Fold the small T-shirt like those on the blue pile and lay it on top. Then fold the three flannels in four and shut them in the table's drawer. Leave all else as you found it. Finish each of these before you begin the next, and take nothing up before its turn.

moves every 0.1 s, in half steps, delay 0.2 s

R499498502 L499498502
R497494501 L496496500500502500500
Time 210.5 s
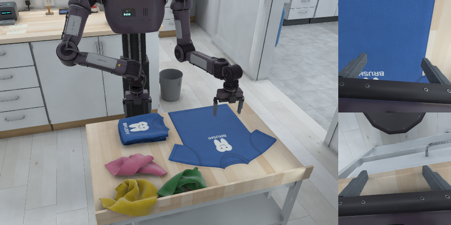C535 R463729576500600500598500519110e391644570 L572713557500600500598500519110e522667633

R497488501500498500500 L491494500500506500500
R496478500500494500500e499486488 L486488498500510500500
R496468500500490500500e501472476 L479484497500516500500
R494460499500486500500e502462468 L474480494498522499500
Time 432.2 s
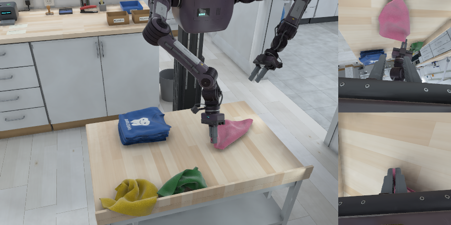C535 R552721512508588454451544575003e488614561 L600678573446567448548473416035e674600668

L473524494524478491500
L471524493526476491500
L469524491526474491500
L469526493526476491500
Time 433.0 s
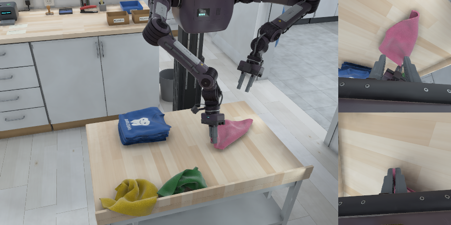C535 R552721512508588454451544575003e488614561 L588689569472589463573495432035e666600632

L468522495521478494500e447510427
L467524492517476493500e446510431
L462526486514474494500
L457530483512470493500
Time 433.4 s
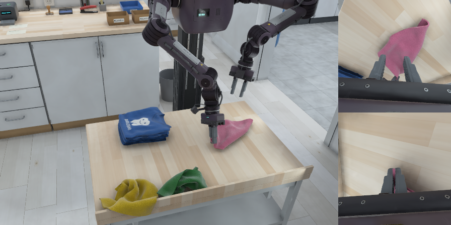C535 R552721512508588454451544575003e487614561 L581695567483595474584500446035e655602616

L454530480512470493500
L453534477512470493500
L453534475512468493500
L454532478512470493500
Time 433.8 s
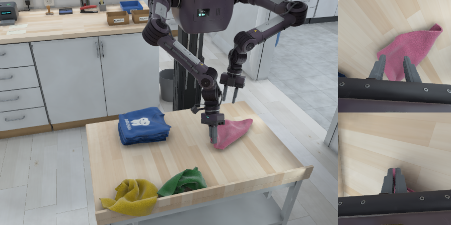C535 R552721512508588454451544575003e487614561 L572701563491598480593501463035e644606606

L456530480510472495500
L460526480507476496500
L467522484507480496500
L478514489505486497500
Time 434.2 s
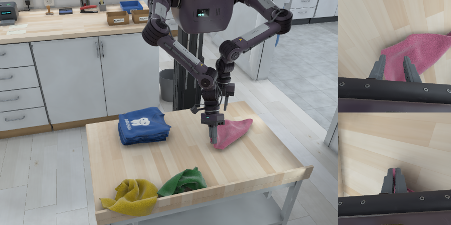C535 R552721512509588454451544575003e487614561 L561709557500599488599498487035e622614597

L487508494502492499500
L496502499
L499500502
L501498502500500500500
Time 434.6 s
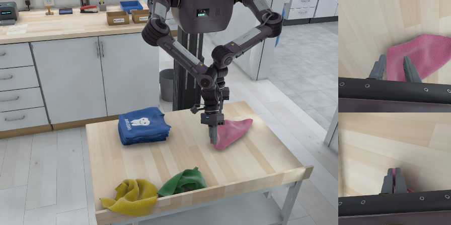C535 R552721512509588454451544575003e487614561 L558712555502600492600497494035e616616595

hold
L501498504500500500511
R501498502501498498500 L501500504500504500500
R501498502503496497500 L503500503500508500500e497490497
R501498502506494495500 L507500504501512498500e499490498
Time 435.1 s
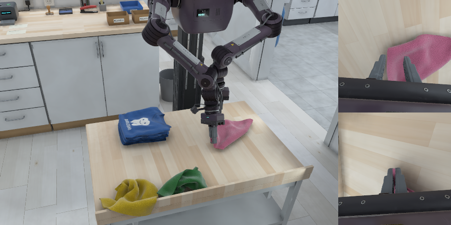C535 R552721512509588454451544575003e487614561 L557712555503600492600497494035e615616595

R501498502508492494500 L506498506501518498500
R499498502509490492500 L508500509502524499500
R499496502511490491500 L508500507502528501500
R501498502512488489500 L508500509502532499500
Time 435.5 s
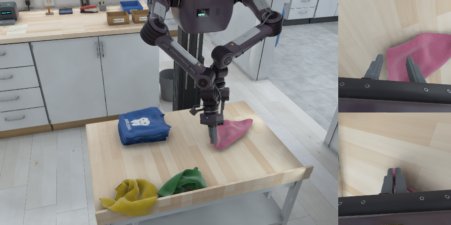C535 R552721512513590458449543575003e485613561 L558712556503600492599496485046e615614595

R502498501512488489500 L510500509502534499500
R501498502514488490500 L508500509502534499500
R499496502514488490500 L508502507502534499500
R499498504511490491500 L505502506501534498500
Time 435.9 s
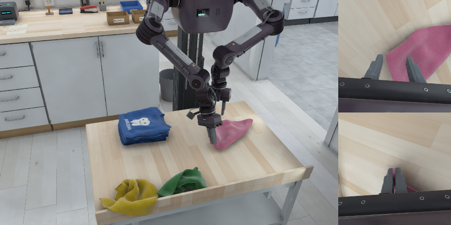C535 R552721512525592469446540574003e480612561 L560713557502600494591496459046e617612595

R501498504511490491500 L505502506501532498500e493486496
R501498504509490492500 L503502503502532499500
R499498502507492492500 L502502501504532501500
R501498504509492492500 L501506498504534501500
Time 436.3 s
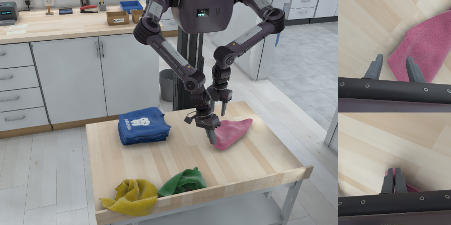C535 R552721512533592478444537574003e478612562 L561713558502600495580495440046e617610595

R501498502509490492500 L500508494502536499500
R501498502507490492500 L500510494502538499500
R501498502506492494500 L502510494504536501500
R501496502506494494500 L502510494504532501500
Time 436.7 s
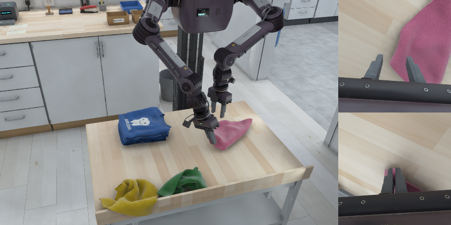C535 R552721512541591487441537572003e478613562 L561715556501600497558497419046e614609594

R501496504506494495500 L502512494502528501500
R501498504503494497500 L503514497500520500500
R501498502502496499500 L501514498500512500500
L502516501500506500500
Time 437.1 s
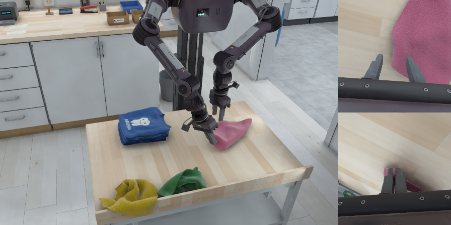C535 R552721512545589493439536571003e478614562 L561718555500600500537500407046e611609593

L501520504
L501522502500500500500
L501522502
L501518504
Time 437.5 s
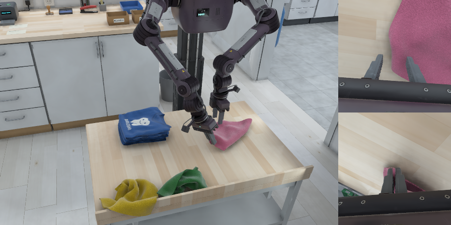C535 R552721512546589494439536570003e478614562 L561722554500600500534500406046e610611593

L501512502
hold
hold
hold
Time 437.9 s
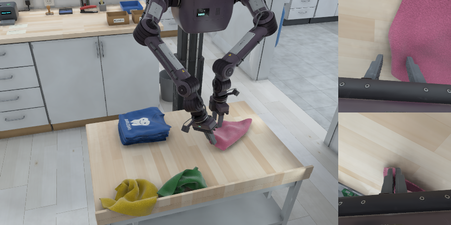C535 R552721512546589494439536570003e478614562 L561726554500600500533500406046e608614594

hold
L503500503
L505500504
R503498505
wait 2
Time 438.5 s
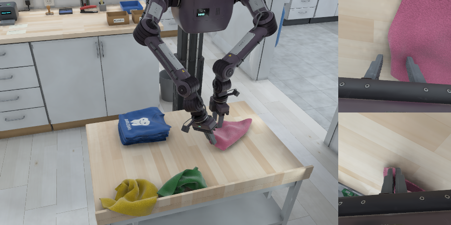C535 R552721512546589494439536570003e478614562 L561726554500600500534500406046e608614594

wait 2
L501500504
L501502504
L501502502
L501502502
